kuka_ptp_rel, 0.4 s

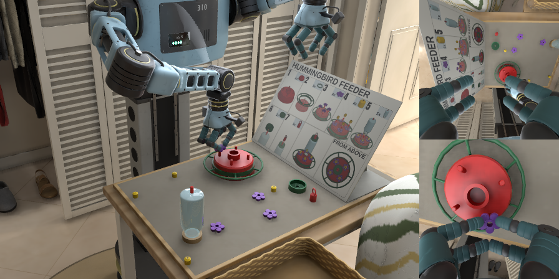R joints 80 17 -110 120 -111 76 -1, 278 -4 75, 0 0 -100, 30 -95 0, 15, tips 19 -15 109, 19 17 111, -19 6 104, -19 -6 105. L joints 120 42 -98 101 -66 98 -31, 446 157 378, 0 0 -100, 0 -100 0, 45, tips 19 31 115, 19 -31 115, -19 -31 115, -19 31 115. Torso joints 727. Base. Camera 1225 -672 711, -73 50 -46, 55 83 1

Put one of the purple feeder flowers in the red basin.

R: PTP_REL {A1 -0.28, A2 -2.16, A3 -0.30, A4 -2.22, A5 1.40, A6 1.67, A7 -0.16}
R: GRIP(0.3)
L: GRIP(45.6)
